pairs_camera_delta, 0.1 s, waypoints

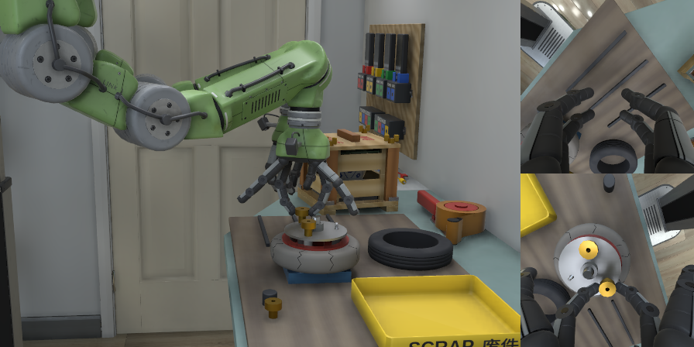R 72 65 1159, -4 99 16, -96 -8 28, 126, tips 19 -99 131, 18 104 128, -18 19 149, -18 -19 148. L 68 23 1369, -1 98 22, 63 -16 76, 39, tips 18 28 147, 18 -27 146, -18 -27 147, -18 27 146. Base. Camera 442, 1 -98 -22

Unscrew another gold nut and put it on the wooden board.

R: position x=+13 y=-1 z=+1 rotation rx=+0.3 ry=-43.0 rz=-10.1 thumb thumb_x=+0 thumb_y=+0 thumb_z=+0 index index_x=+0 index_y=+1 index_z=-1 middle middle_x=+0 middle_y=-9 middle_z=-3 ring ring_x=+0 ring_y=+9 ring_z=-2 | L: position x=+0 y=+0 z=+0 rotation rx=+0.1 ry=-0.4 rz=-0.2 grip=-1 thumb thumb_x=+0 thumb_y=+0 thumb_z=+0 index index_x=+0 index_y=-1 index_z=+0 middle middle_x=+0 middle_y=-1 middle_z=+0 ring ring_x=+0 ring_y=+0 ring_z=+0 | base forward=+0 left=+0 turn_left=+0.0
